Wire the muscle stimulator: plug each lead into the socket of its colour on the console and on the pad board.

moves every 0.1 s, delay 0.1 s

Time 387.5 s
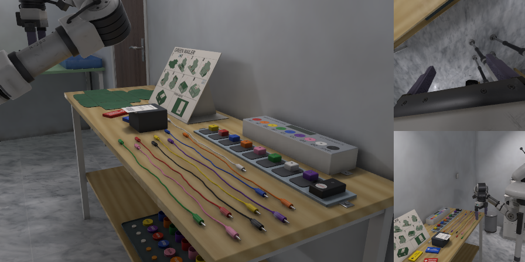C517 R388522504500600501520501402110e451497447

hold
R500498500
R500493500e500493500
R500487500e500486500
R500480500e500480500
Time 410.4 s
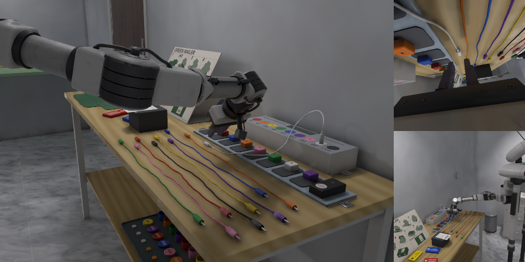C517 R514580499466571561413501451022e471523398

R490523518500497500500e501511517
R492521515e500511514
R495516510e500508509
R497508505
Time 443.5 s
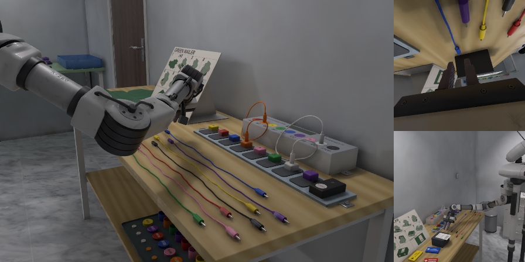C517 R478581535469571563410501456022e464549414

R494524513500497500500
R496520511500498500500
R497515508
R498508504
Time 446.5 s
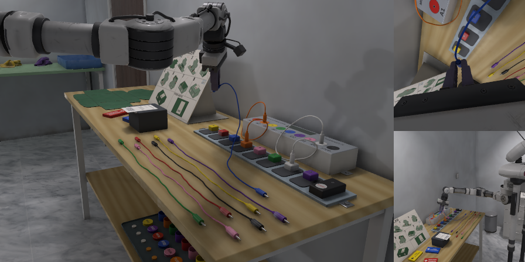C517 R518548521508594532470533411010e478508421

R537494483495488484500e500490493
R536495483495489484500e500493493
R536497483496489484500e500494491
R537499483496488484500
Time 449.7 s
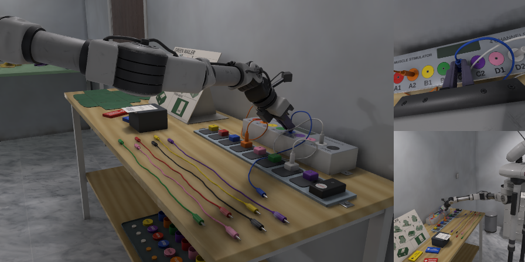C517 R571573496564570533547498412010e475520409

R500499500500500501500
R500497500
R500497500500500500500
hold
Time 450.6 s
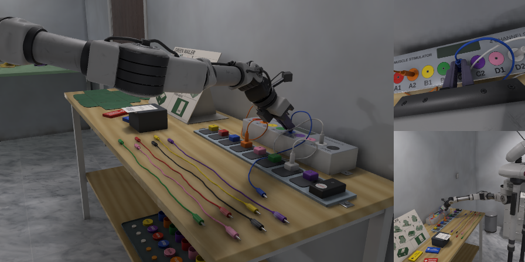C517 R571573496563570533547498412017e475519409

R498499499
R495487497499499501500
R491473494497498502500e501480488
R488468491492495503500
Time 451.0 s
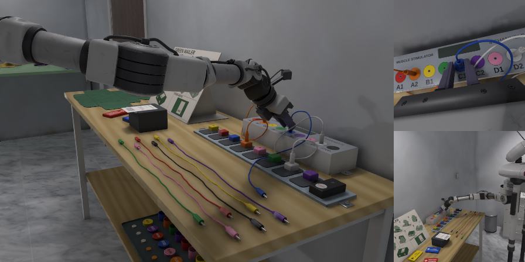C517 R570569495563571533548498412022e475516406

R488474489487491504500
R488480487484489506500
R488483484484489506500
R487486482484489506500
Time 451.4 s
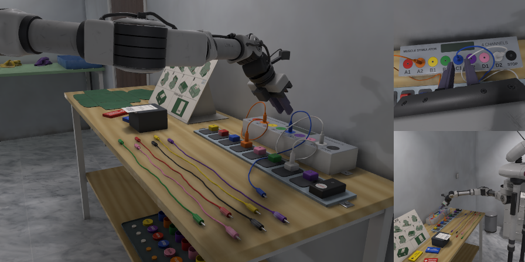C517 R565558490554580526559486421022e476505405

R486489479484489506500
R486493478484489506500
R486496477484489506500e500482499
R486499476484489506500
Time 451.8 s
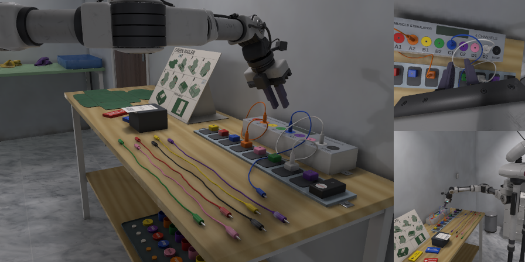C517 R560554483545588516571476434022e476499404

R486500476484489506500
R486503476484489507500
R487503477483489506500
R487505477484489506500
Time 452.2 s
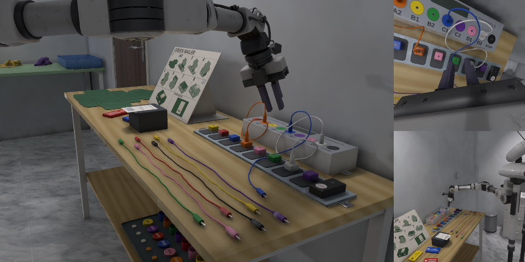C517 R554554473535594501583470453022e475494402

R487506477484489506500
R488507476484489506500e499491501
R488508477484489506500
R488509477484489506500
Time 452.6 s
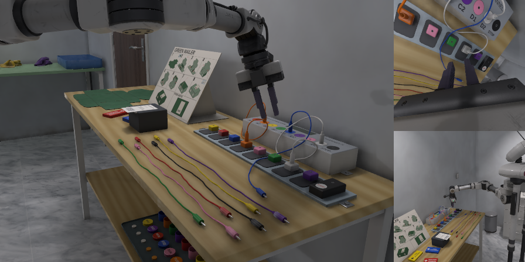C517 R548556463528595484591469474022e475491402

R488509478484490506500
R488511478484490506500
R488512478484489506500
R488513478484489506500
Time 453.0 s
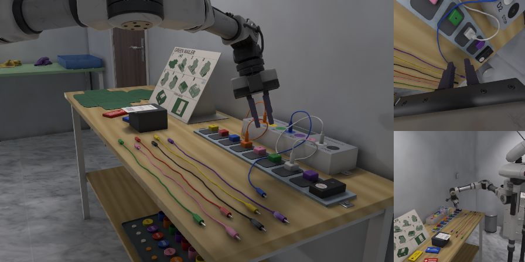C517 R543560454524591467596473495022e475489403

R489513479484489506500e500497503
R489514480484489506500e501498505
R489515480484489505500e501500504
R489517480484489506500e501503504
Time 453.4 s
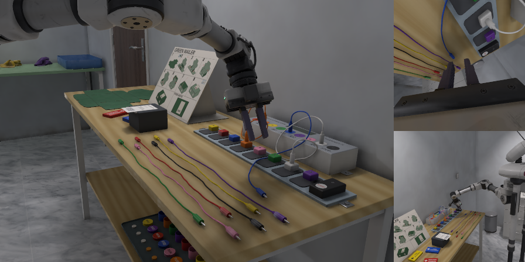C517 R538565445523584450597483516022e475489404

R490518482484489506500e502505507
R491520484487491505500e502506506
R492520487490493503500e502509504
R495513491494496502500e501507501
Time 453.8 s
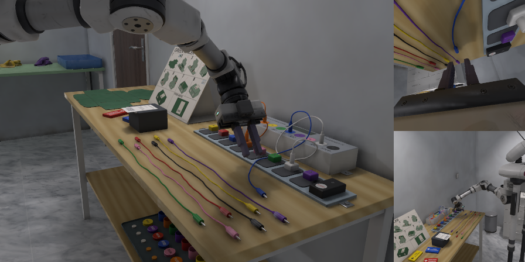C517 R534573438525573436594497533022e476490406

R498505497498499501500e500502500
hold
hold
R504508492500501500500
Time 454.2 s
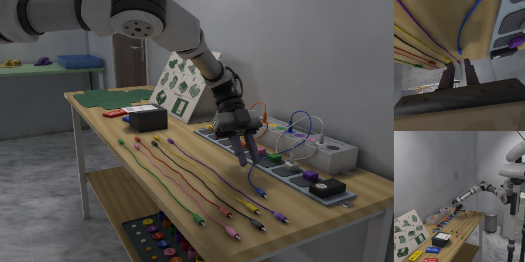C517 R533576435526570434593500536022e476492406

R508516483500502500500
R510521478500503500500
R509521480
R507520484500501500500
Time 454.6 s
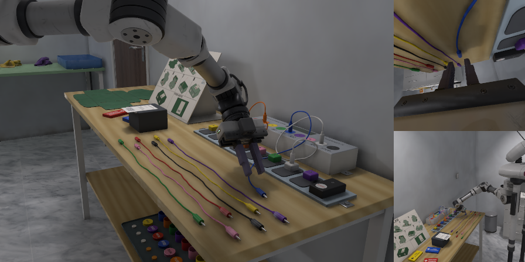C517 R535582430524570433594500534022e476496405

R504516489
R502508495
hold
R500500500
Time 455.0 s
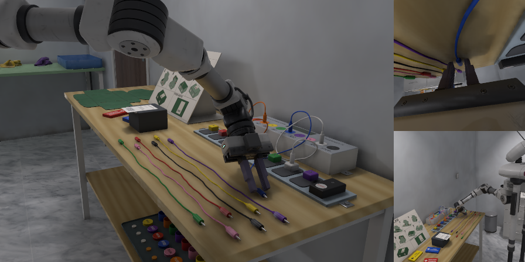C517 R537588425523570433594500533022e476500403

hold
R500500500500500500478
R500500500
hold
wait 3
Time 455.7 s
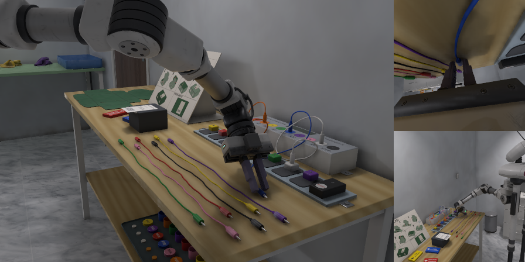C517 R537588425524570433594500533011e476500403

R500498500501501500500
R500485501502502499500e499488497
R501470503504503498500e497478492
R501463508509506497500e495476487
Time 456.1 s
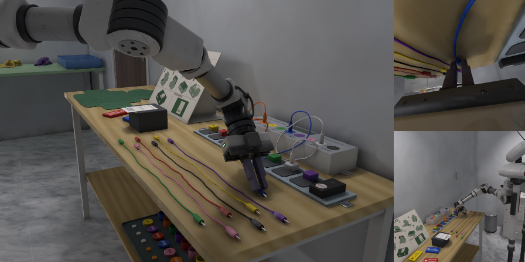C517 R537586425523571433595499532011e475498403

R500464513513509495500e494479485
R500468519515510494500e495484488
R500472524515510494500e496488492
R499476527515511495500e497491495
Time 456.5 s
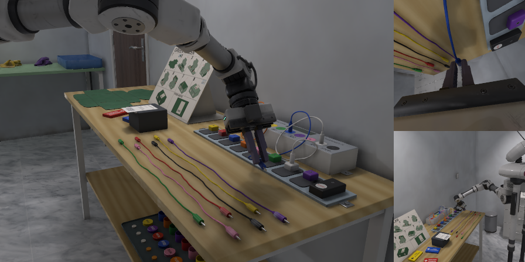C517 R538571430522580443597488520011e473490397

R499479529515511494500e498493497
R499483531515511494500e499496499
R498485531515510494500
R498487532516510494500
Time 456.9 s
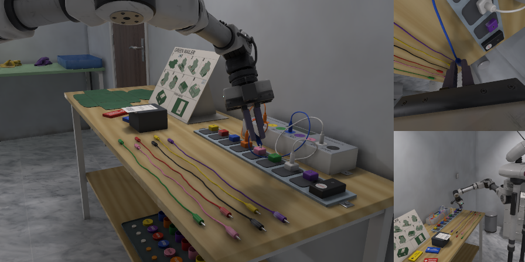C517 R537562442521588458597477501011e472487396

R498489532516510494500
R497490533515510495500
R497491533515510495500e500501500
R497493533515511494500e500501500
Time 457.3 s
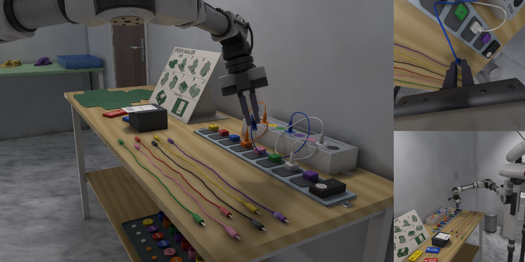C517 R536557455524594476594471481011e472488395

R498494533516511494500e500503499
R497495533516510494500
R497496533516510494500
R496498532515510494500
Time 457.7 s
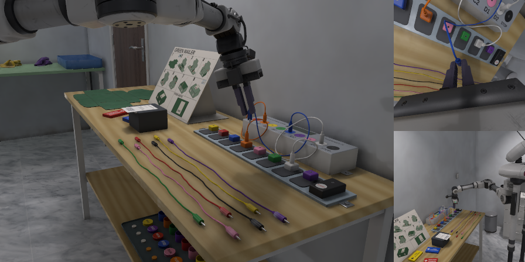C517 R535554471531595495586470458011e473490395

R497498532515510494500
R496500532515510494500e502509503
R496501532516510494500e502511503
R496503532516510494500e502514503
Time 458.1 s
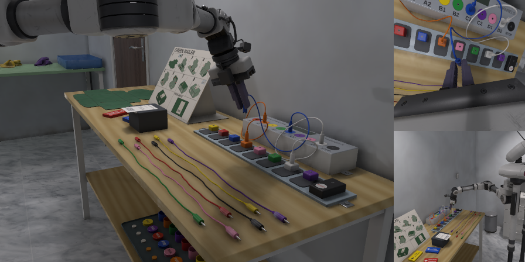C517 R534554485540591510575473440011e473494396

R496504532516511494500e502515504
R496506531515511494500
R496509531515510494500
R496512530516510494500
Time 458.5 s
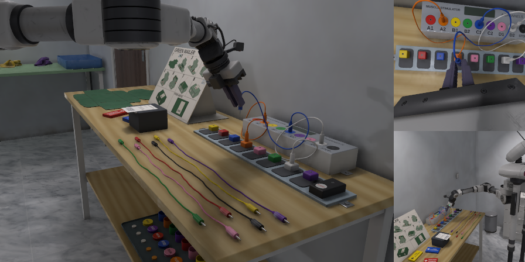C517 R533556496549584521564481426011e474499398

R496516528516510494500
R496523524515510494500e499532508
R497530520513509495500e498533509
R498533512508505497500e497529507
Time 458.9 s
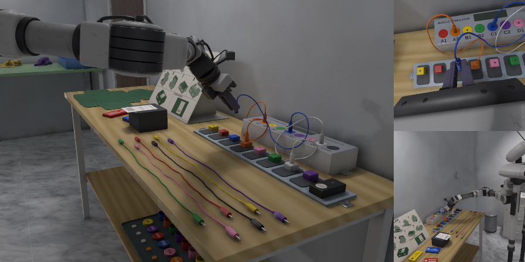C517 R531564509561573532550495414011e474515403

R500530506503502499500e497522505
R500518502e498511502
hold
hold
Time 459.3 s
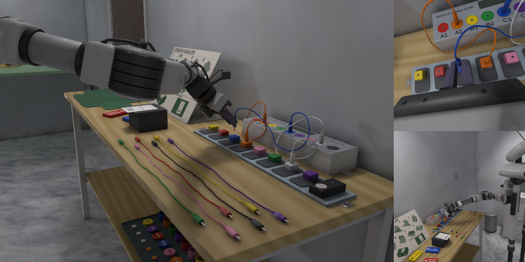C517 R531574511563570533547499412011e474521404

hold
hold
R501505499
R501509499501500500500
R501511500
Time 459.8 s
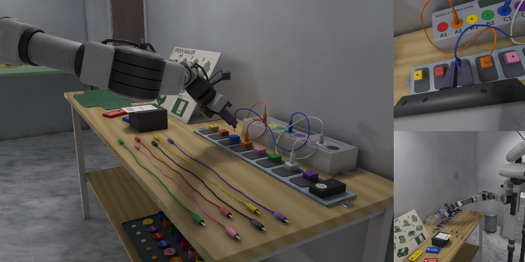C517 R531575511563570533547499412011e474521404

R500510500
R499511501
R500514500500500501500
R500516500499500502500e500503504
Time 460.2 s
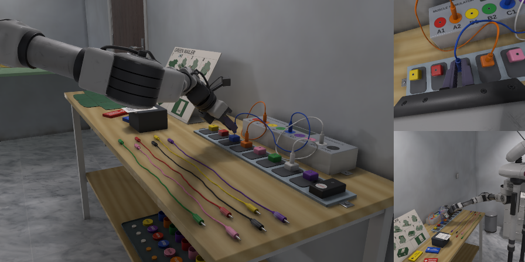C517 R531580511564569534547500412011e472525404

R500517500498500503500
R500515500
R500513499
R500506499499500502500
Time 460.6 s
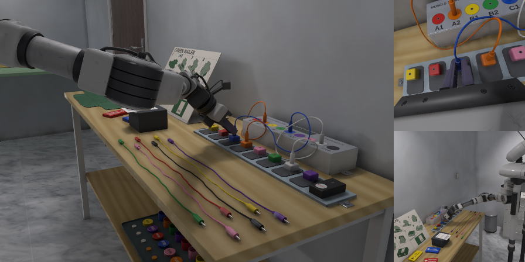C517 R531581511564569534547500412011e473525405

R500499499500500501500
R500497500
hold
hold
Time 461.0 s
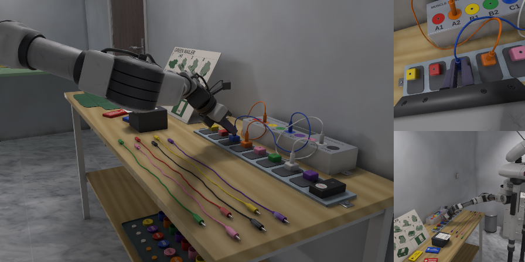C517 R531581511563570534548500412011e473525404

R500497500500500499511
hold
hold
hold
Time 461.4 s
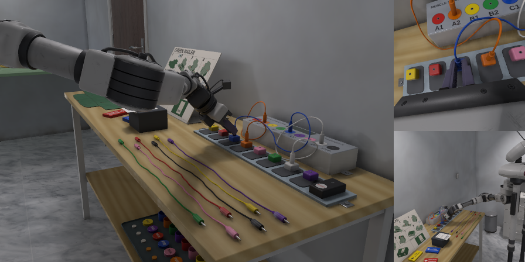C517 R531580511563570534548500412022e473525404

R499499499
R495487497500501501500
R491474495501503503500e503484495
R490472496503506508500
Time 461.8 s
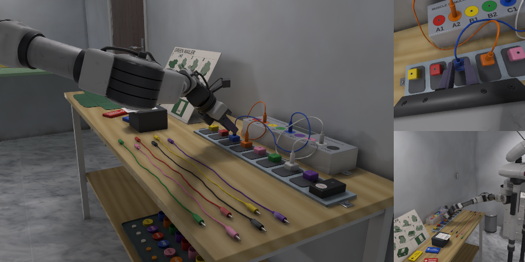C517 R530577510563570533547500411022e473522403

R491478496504509513500
R492483497504511515500
R491485497504511515500
R489486497504511516500
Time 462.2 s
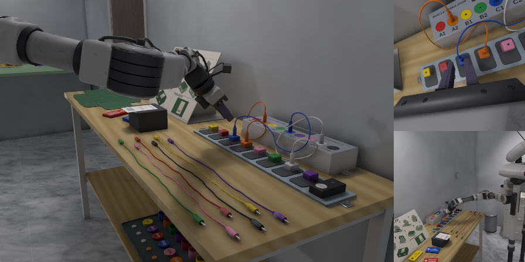C517 R526568509555577530535511407022e474519403

R488487497505512516500
R487488498505512515500e501497502
R486490498504511515500
R485490498504511515500
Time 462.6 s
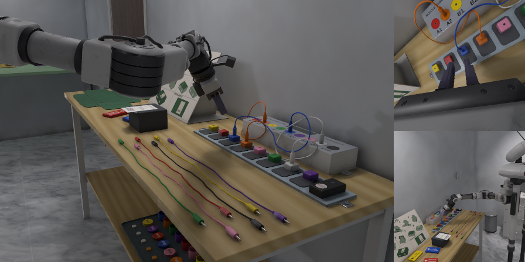C517 R521562508540587528513525404022e474518404

R483493498505511515500
R483495498505511515500
R483497498504511515500
R483498498504511516500
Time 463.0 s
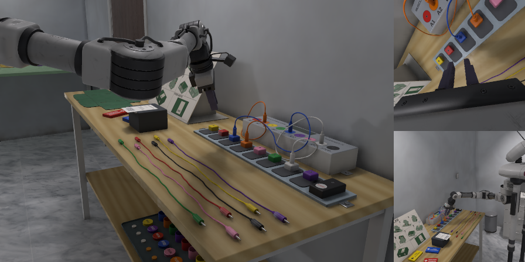C517 R514559507527592529494532405022e474520404

R482500498505511516500e498507498
R482502498505512515500
R482503499505512515500
R482504499504511515500
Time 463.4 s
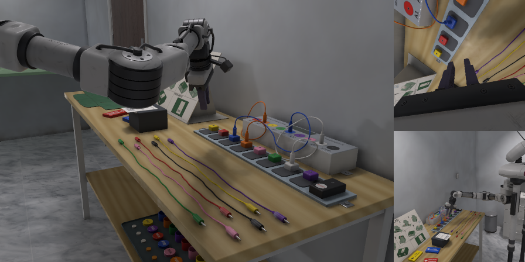C517 R507559506511594532471534411022e473523403

R483505499504511515500
R483506499505511515500
R484507499505511516500
R484509499505511516500
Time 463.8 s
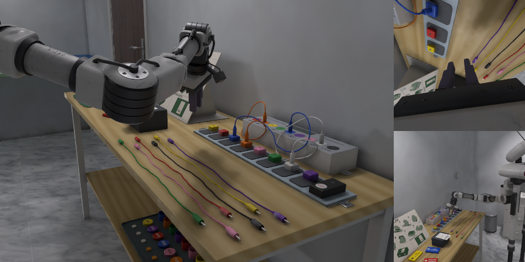C517 R500561506497592538449532420022e470530401

R484510499505511515500
R485510499505511515500e489519492
R486511500504511515500
R487513499504511515500
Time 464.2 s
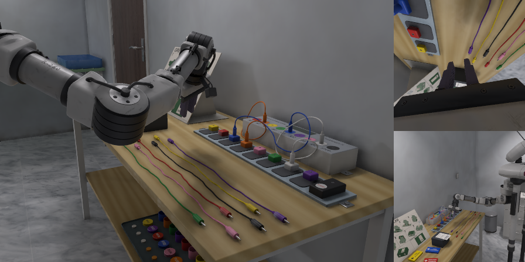C517 R493565506484587547431524432022e466539399

R488514499505511515500
R489514499505512516500
R490514500505511515500
R490517499504510513500
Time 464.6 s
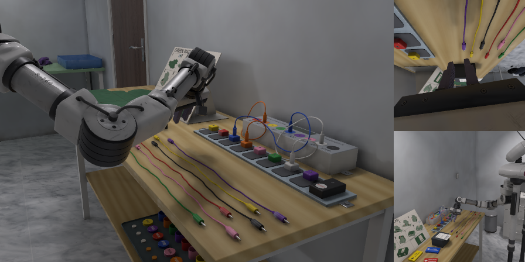C517 R487572505473577557415509448022e458551396

R491519499503508511500
R494513500
R498505500501501502500
hold
